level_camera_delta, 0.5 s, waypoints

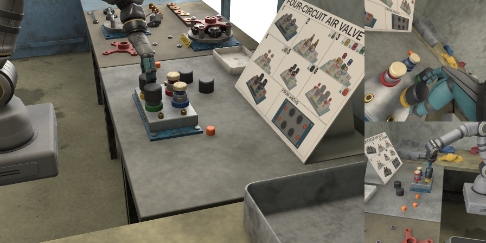R -105 458 1077, 1 100 0, 30 0 -95, 62, tips 12 2 104, 20 77 105, 5 77 105. Base. Camera 562, -1 49 87, 100 2 0

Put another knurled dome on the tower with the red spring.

R500429499500500501503t500499500i500501500m500501500 B500500500
